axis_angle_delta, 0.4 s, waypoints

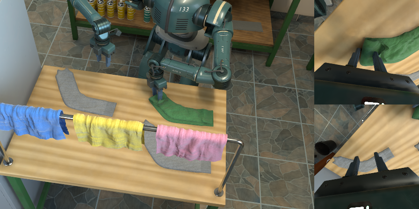R 447 -178 974, 0 0 -100, 17 99 0, 44. L 387 83 820, 9 16 -98, 50 84 19, 38. Base. Camera 1440 508 2210, -57 -23 -79, -45 89 7

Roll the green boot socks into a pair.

right position: 0.0 0.0 0.0
left position: 0.0 0.0 -0.3
base: 0.0 0.0 0.0
